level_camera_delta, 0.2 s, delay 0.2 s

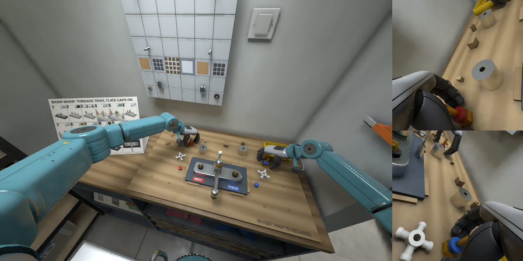R 340 547 365, 0 100 0, -57 0 82, 40, tips 16 20 124, 24 76 125, 7 74 125. L -27 548 495, 0 100 0, -80 0 -60, 42, tips 15 -18 124, 24 -75 125, 6 -75 125. Base. Camera 577, 0 67 74, 100 0 0

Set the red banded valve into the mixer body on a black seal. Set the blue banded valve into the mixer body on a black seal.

R500500500500500500491t500503500i500495500m500495500 L500500500500500500490t500495500i500505500m500505500
